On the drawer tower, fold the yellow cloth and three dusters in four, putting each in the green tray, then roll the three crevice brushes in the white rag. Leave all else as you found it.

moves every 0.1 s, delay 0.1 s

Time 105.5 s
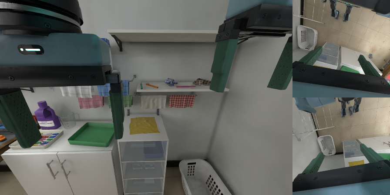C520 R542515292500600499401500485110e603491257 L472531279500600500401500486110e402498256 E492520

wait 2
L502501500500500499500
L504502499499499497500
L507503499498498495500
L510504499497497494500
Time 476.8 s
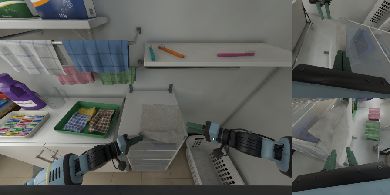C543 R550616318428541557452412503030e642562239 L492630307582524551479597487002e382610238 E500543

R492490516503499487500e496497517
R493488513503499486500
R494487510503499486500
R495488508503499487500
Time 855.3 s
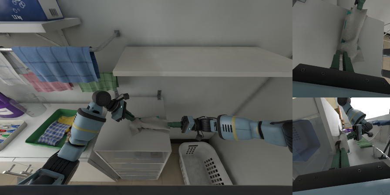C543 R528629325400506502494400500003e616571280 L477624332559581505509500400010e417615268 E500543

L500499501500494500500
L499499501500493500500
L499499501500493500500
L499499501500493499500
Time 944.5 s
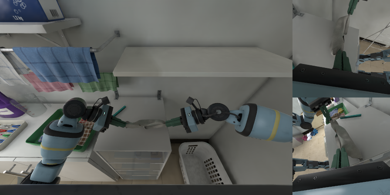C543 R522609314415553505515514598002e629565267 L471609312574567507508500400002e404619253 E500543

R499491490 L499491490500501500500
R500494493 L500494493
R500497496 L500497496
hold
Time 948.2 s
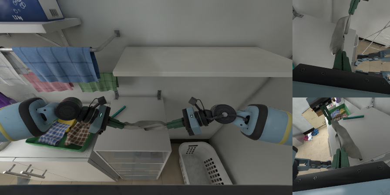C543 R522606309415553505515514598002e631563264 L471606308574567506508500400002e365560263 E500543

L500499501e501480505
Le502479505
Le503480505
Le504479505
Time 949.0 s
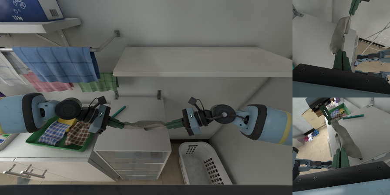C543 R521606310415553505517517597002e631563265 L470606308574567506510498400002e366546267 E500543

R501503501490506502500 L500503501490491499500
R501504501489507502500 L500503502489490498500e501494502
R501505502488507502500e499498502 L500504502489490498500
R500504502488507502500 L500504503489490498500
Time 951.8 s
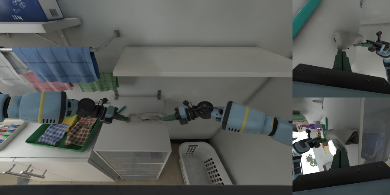C543 R521623330412547505547587514002e620571276 L470623328578562512563424484002e378546280 E500543

R500503515 L500503515
R501502514 L499503514500498500500
R500501512 L499502512
R500501510 L500501509
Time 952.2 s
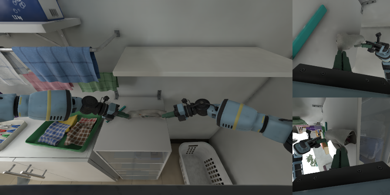C543 R521624337412547505547587514002e617573279 L470624335578562514563424485002e380549282 E500543

R500501506 L500500506
hold
hold
hold
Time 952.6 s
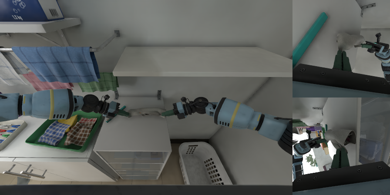C543 R521625340412547505547587514002e615573280 L470625338578562514563424486002e381550283 E500543

hold
hold
hold
hold
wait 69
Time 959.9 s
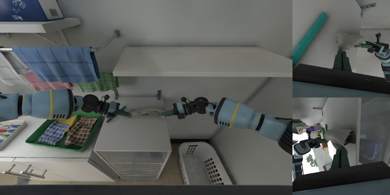C543 R521625339412547505547587514002e615573280 L470625338578562514563424486002e381550283 E500543

hold
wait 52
R501500498501499500500 L500501498502501501500
R501501496503498500500 L500500496504503501500
R500501493506497499500 L500500494507506501500
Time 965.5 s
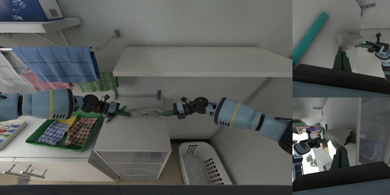C543 R521625339412547505547587515002e616573280 L470625337577562514563424484002e381549283 E500543

R500501491507496499500 L500500492508508501500
R500501490508495499500 L500500490510509502500
R501502490509495499500 L501500489510509502500
R501501490509495500500 L501499490510509502500
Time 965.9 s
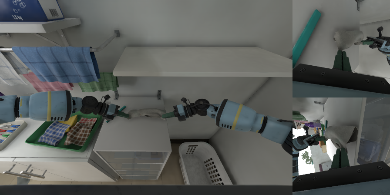C543 R521625336412547505547584526002e617574278 L470625334578562513562428469002e379550282 E500543

R500501490509495500500 L500500490510510502500
R499501489510495499500 L500500490511510502500
R500501489511494499500 L501500489510509501500
R500501490512493499500 L501500488510508501500
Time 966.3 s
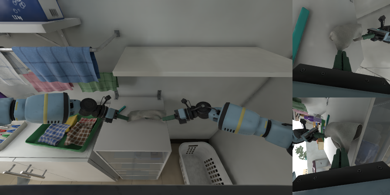C543 R521626331412547505545579542002e620575275 L471624330578562512558436449002e377551280 E500543

R500501489513493499500 L500500488510508501500
R500501489513493499500 L500500488510509501500
R500501489512493499500e505499494 L501500488509509502500
R500501489512493499500e505499495 L501501489509508502500
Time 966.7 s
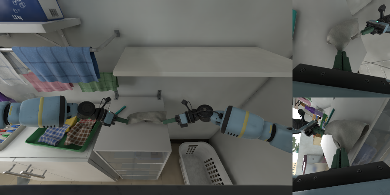C543 R521626327412547505541569560002e622576272 L471624325578561511552446433002e375552277 E500543

R500501490513494499500e505501494 L501500490509508501500
R500502491513493499500e504503493 L501501491509509501500
R500500493513493499500e503502494 L501499493510509501500
R500501494512493499500 L501499495510509502500
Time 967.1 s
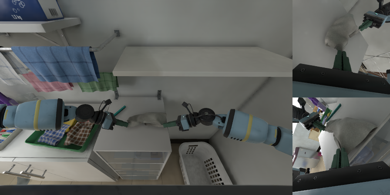C543 R521626322412547505534556576002e624576270 L471624320578561510543457421002e373553276 E500543

R500503495512493499500 L502500497510508502500
R500502496513493499500 L505495499511509501500
R500503496512494499500 L508491499511509501500
R500502497512494499500 L510487500510509501500
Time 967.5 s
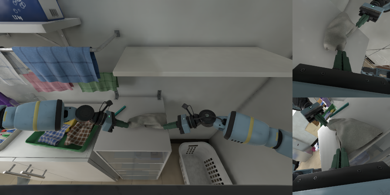C543 R521627320412547505526539588002e624578268 L473624319578561509533471410002e373553275 E500543

R500502498512494499500 L511486501510509501500
R500502499508495500500 L510487501508507501500
R500500500504497500500 L510489502504504500500e507491507
R500500500502499500500 L510491505502502500500e508492508
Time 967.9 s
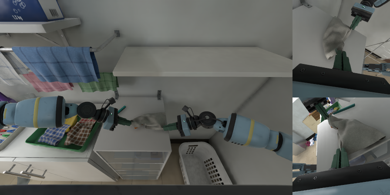C543 R521628319412547505519525595002e624579267 L477618319578561508522485404002e375551277 E500543

L510492508
L509493510
L508493511
L507495509
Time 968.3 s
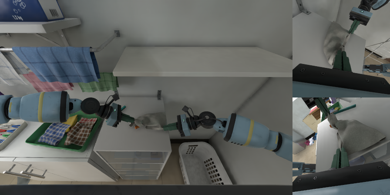C543 R521628319412547505518523596002e624579267 L481615322579561508520487403002e378549281 E500543

L505497507
L502498504
hold
L500500500
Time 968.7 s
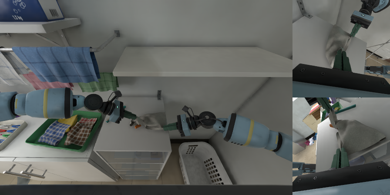C543 R521628319412547505518523596002e624579267 L483613325579561508520487403002e380548282 E500543

hold
L501500500
L503501501
L506503503501499499500
L510505505501499498500
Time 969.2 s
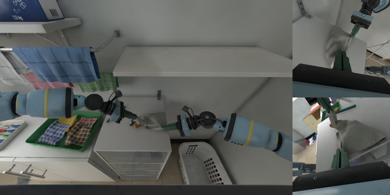C543 R521628319412547505518523596002e624579267 L484613326579561508520487403002e381548283 E500543

L513507506502499498500
L515510506
L516511506501499499510
L514510506
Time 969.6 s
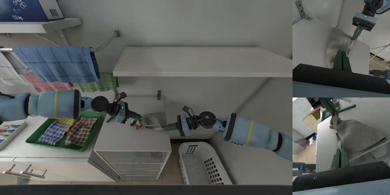C543 R521628319412547505518523596002e624579267 L490617328580559510521488403002e385551286 E500543

L509508506500500500518
L502501503500500500500
L494494499500500500505
L488488496
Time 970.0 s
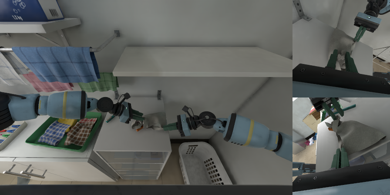C543 R521628319412547505518523596002e624579267 L492619330580559510521488403028e388554288 E500543

L483486495500500500503
L483491493501501500500
L484496493503502500503
L485500491503504500500
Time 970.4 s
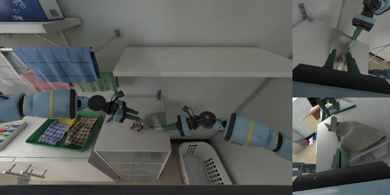C543 R521628319412547505518523596002e624579267 L486614328580559511520490403035e382551284 E500543

L485501491503504500500
L485501490504504501500
L485502488504504501504
L485502487503504500500
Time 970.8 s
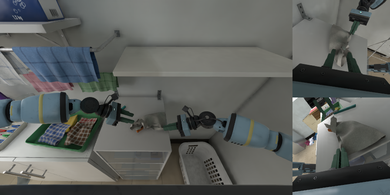C543 R521628319412547505518523596002e624579267 L479615323580559509515496401039e376553279 E500543

L486503488503503500500e489500488
L489502490502502500500e491498490
L493501492502502500500
L496501495
